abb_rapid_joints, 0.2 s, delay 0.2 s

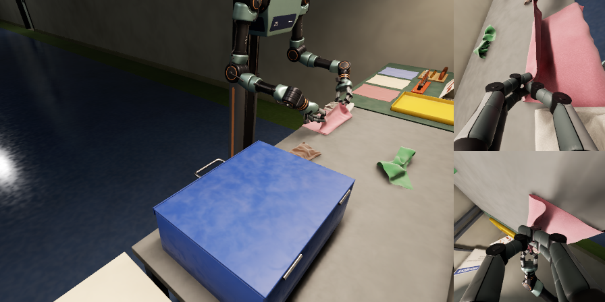R joints -7 9 94 60 -64 151, 466 -125 896, 39 70 -59, -82 -2 -57, 0, tips 0 1 143, 12 -9 141, -12 3 148. L joints -6 12 93 63 -65 -28, 472 141 897, 39 -71 -59, -84 0 -55, 0, tips 0 -1 144, 12 -3 146, -12 -2 146. Torso joints 849. Base. Camera 888 -1325 1458, -55 64 -54, 76 65 0
T_ROB_R: MoveAbsJ [-7.5,9.3,94.5,60.0,-64.3,151.2], vmax, fine, tool0;
T_ROB_R: g_MoveTo 0.0;
T_ROB_R: Set_thumb [0.0,0.7,142.9];
T_ROB_R: Set_index [11.5,-9.2,140.7];
T_ROB_R: Set_middle [-11.5,2.7,147.7];
T_ROB_L: MoveAbsJ [-6.1,11.8,92.7,63.1,-64.6,-27.6], vmax, fine, tool0;
T_ROB_L: g_MoveTo 0.0;
T_ROB_L: Set_thumb [0.0,-0.6,144.1];
T_ROB_L: Set_index [11.5,-3.2,146.1];
T_ROB_L: Set_middle [-11.5,-2.1,146.2];
Set_torso [849.4];
Set_base [0.0,0.0,0.0];

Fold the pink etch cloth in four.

T_ROB_R: MoveAbsJ [-14.3,9.2,96.6,64.0,-58.8,142.8], vmax, fine, tool0;
T_ROB_R: Set_thumb [0.0,24.4,126.0];
T_ROB_R: Set_index [11.5,-20.4,133.1];
T_ROB_R: Set_middle [-11.5,-23.8,131.1];
T_ROB_L: MoveAbsJ [-13.0,12.9,94.9,68.0,-58.6,-35.6], vmax, fine, tool0;
T_ROB_L: Set_thumb [0.0,-26.6,125.1];
T_ROB_L: Set_index [11.5,19.9,133.0];
T_ROB_L: Set_middle [-11.5,20.7,132.8];
